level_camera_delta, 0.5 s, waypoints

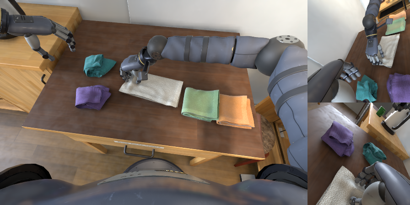R -93 528 391, -2 100 1, -96 -3 29, 33, tips 15 22 125, 21 69 125, 4 70 125, -13 68 122, -28 69 109. L -301 354 373, 12 99 7, -86 14 -50, 56, tips 15 -11 124, 21 -82 125, 4 -82 125, -12 -82 122, -28 -85 109. Base. Head 0 62. Camera 1347, 0 88 47, 100 0 0

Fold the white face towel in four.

R506504499500500500482t500510500i500490500m500491501r500489499l501490500 L500500501500500500501t500500500i500500500m500499499r500500500l500500500 B500500500
